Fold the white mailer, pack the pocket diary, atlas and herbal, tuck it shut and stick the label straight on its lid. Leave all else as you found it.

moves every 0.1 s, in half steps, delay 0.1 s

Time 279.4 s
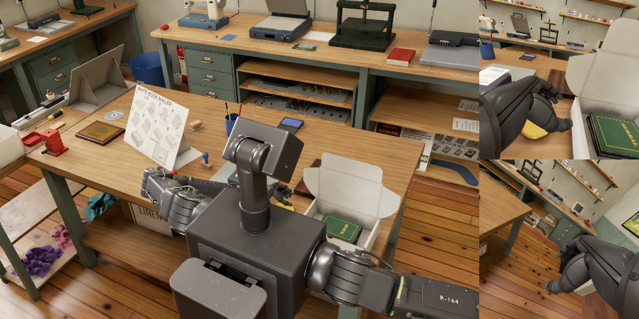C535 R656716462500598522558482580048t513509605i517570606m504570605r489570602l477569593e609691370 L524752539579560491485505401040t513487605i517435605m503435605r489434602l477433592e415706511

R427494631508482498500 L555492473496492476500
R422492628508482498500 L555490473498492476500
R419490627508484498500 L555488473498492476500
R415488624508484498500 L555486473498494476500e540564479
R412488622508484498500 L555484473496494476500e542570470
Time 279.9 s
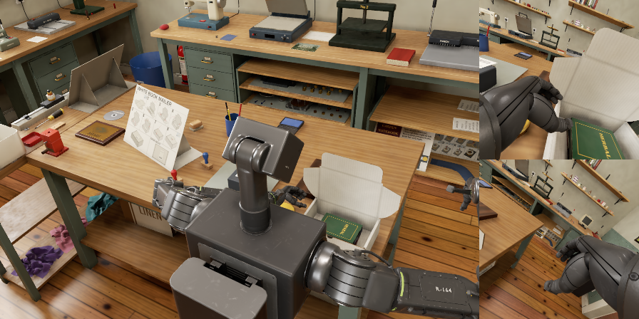C535 R642715489498596527548478585048t513509605i517570606m504570605r489570602l477569593e610699390 L536750534588547494490505401040t513487605i517435605m503435605r489434602l477433592e422717509

R409486619508484500500 L555484473496494476500e544574464
R407484617508484500500 L555482473496492476500e547574459
R404482614508484498500 L554480476496492476500e550572454
R401482613508484498500 L556478475496492476500e553570451
R400480609508484498500 L554478476496494476500e556568446
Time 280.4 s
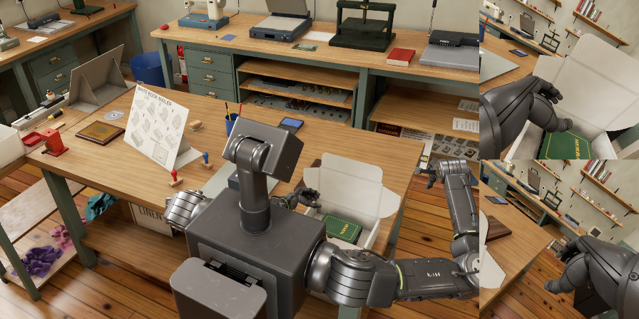C535 R624713513495595531538473589048t513509605i517570606m504570605r489570602l477569593e607701410 L547746529595532496495503400040t513487605i517435605m503435605r489434602l477433592e431731501

R398478607508484498500 L554476478498494476500e560566443
R397478605508484498500 L554474478498494476500e562564438
R395476604508484498500 L553474480496492478500e566558435
R392474603508486498500 L551472481496492478500e567548439
R392474601506486498500 L545474484497494480500e561536449
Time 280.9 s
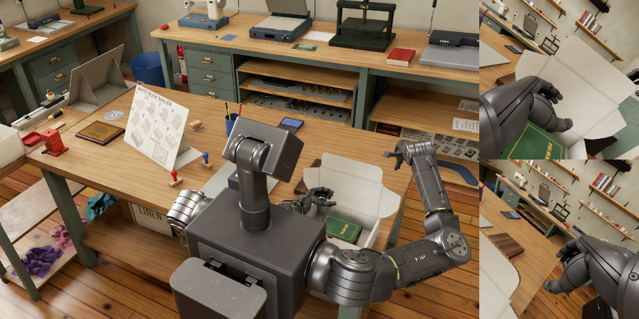C535 R605709534493594534528469591048t513509605i517570606m504570605r489570602l477569593e599700429 L558741525599517500499501400040t513487605i517435605m503435605r489434602l477433592e443743490

R391474599506486498500 L542476485497494482500e556530454
R399474588506486498500 L534480487498496486500e549524458
R413478572506488498500 L528484489499496488500e543522460
R438482549 L518488491e531514469
R463488526
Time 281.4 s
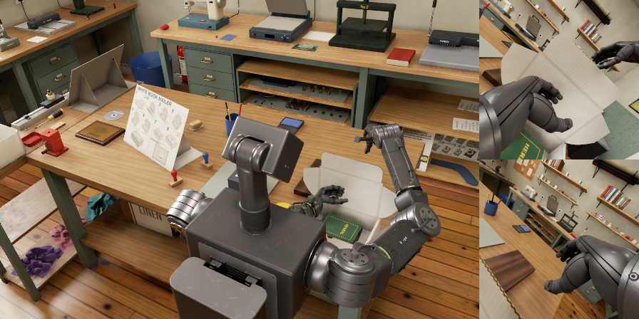C535 R586704553490593536519466592048t513509605i517570606m504570605r489570602l477569593e588695445 L566737522600507503503499400040t513487605i517435605m503435605r489434602l477433592e452748481

L503496495499500498500
R494498502
L499498498
hold
hold
hold
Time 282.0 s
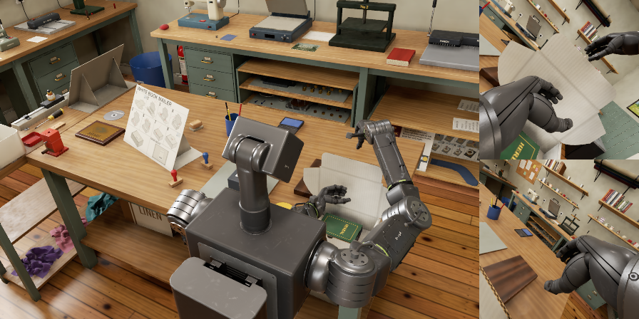C535 R583704555490592537518465592048t513509605i517570606m504570605r489570602l477569593e586694446 L567737522600505503503498400040t513487605i517435605m503435605r489434602l477433592e452748480

hold
R498498494
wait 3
L500498500
R500508500496500501500 L507496511494500500500
R502518506492500502500 L514490523485498500500
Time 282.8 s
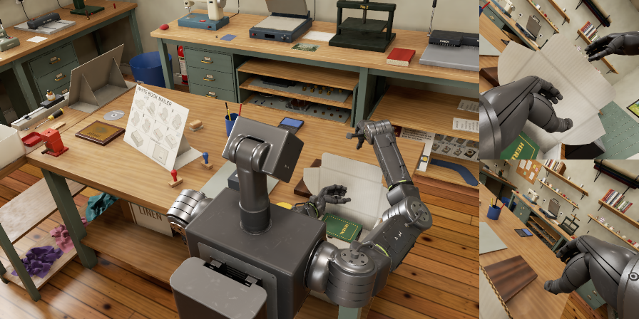C535 R583704555490592537518465592048t513509605i517570606m504570605r489570602l477569593e586694446 L567737522600505503503498400040t513487605i517435605m503435605r489434602l477433592e453748481

R504528509486500504500 L522488536477498500500
R505534513485500504500 L525486541473498499500
R505536513482500503500 L528484544473500499500
R505536513482500503500 L528482544473500499500
R505532511484500502500 L525484541475500498500e533466545
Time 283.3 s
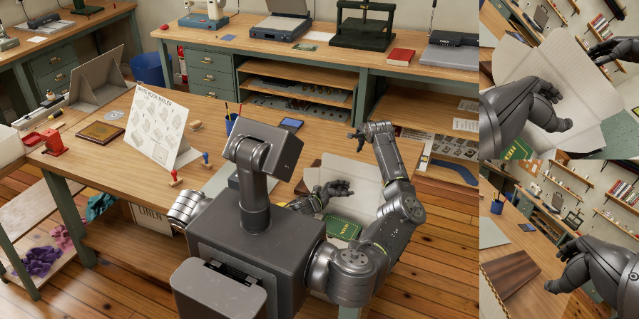C535 R584710557488595528519474595048t513509605i517570606m504570605r489570602l477569593e581692451 L572734529600505503504483402040t513487605i517435605m503435605r489434602l477433592e459743487

R504526507486502502500 L522484536477498500500
R491514490 L515490525
R482504472
R474498457
R470500450 Lm501498500
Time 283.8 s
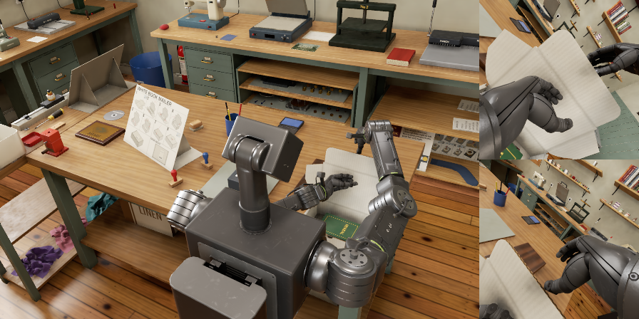C535 R583714557487597521520482596048t512509605i517570606m504570605r489570602l477569593e581692451 L575733535600505503504471404039t513487605i517435605m503436605r489434602l477433592e462740492

R468506448 L499498498500500500500m501496500
R468516450 L500498500
R469524454498498501500t501497500 Li501499500m501494501
R473532460494498502500t502495500 Li501497500
R474538465488500503500t502494500 Lm500493502
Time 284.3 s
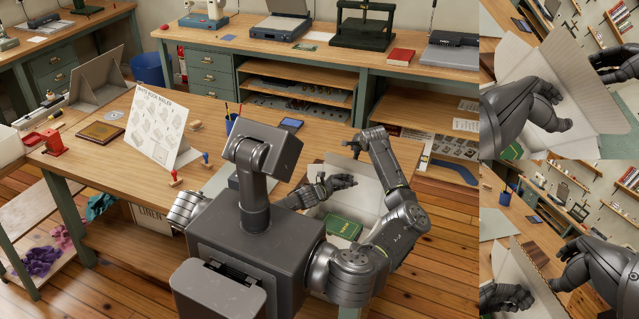C535 R578716548487597521520482596044t512513605i517570606m504570605r489570602l477569593e587699444 L575732535600505503505470405036t513487605i517438605m504438604r489434602l477433592e462740492

R478544473485500504500t502492500 L501502502i501495501m500492501
R482548480481500505500t502489500 L500516500i501494501m500492501
R489548488479500506500t502487500l500503499 L498532499i501494501m500492501
R492546494479500506500t502485500 L497548497i500494501
R495542497480500503500t502485500e486494516 L496552493i500493500m499493501
